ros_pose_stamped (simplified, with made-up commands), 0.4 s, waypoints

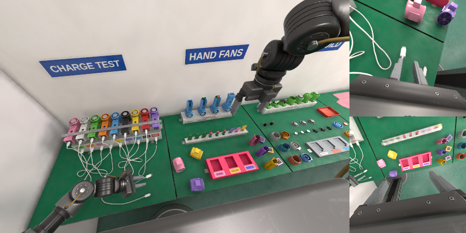R 415 -357 479, 0 0 -100, 1 -100 0, 110. L 346 132 58, 18 -66 -73, -97 -26 0, 27. Base. Camera 127 -14 838, 64 -12 -76, -18 -98 0
right_pose: {position: {x: 0.4153, y: -0.3575, z: 0.4788}, orientation: {x: 1.000, y: 0.004, z: 0.000, w: 0.000}}
right_gripper: {position: 0.1100}
left_pose: {position: {x: 0.3456, y: 0.1318, z: 0.0581}, orientation: {x: 0.737, y: -0.566, z: 0.294, w: 0.225}}
left_gripper: {position: 0.0270}
base: {forward: 0.0000, left: 0.0000, turn_left: 0.000}

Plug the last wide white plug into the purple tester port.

right_pose: {position: {x: 0.4155, y: -0.3577, z: 0.4787}, orientation: {x: 1.000, y: 0.004, z: 0.000, w: 0.000}}
left_pose: {position: {x: 0.3537, y: 0.1068, z: 0.0603}, orientation: {x: 0.745, y: -0.558, z: 0.295, w: 0.218}}
base: {forward: -0.0001, left: 0.0000, turn_left: 0.000}
